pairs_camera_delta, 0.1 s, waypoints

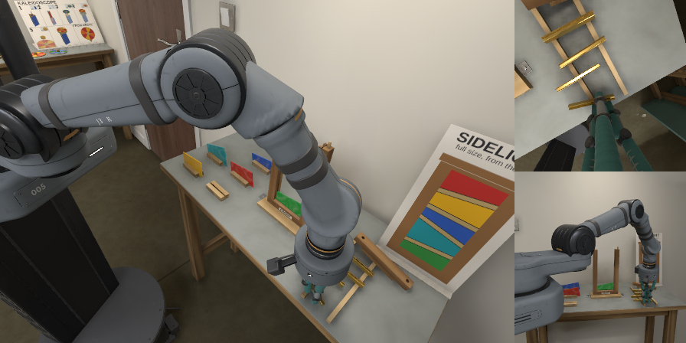R 127 266 580, 6 73 68, 83 34 -45, 14. Base. Camera 591, 7 -77 -63

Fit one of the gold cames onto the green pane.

position x=-1 y=-16 z=-8 rotation rx=+0.4 ry=+0.3 rz=-0.3 grip=-5 | base forward=+0 left=+0 turn_left=+0.0
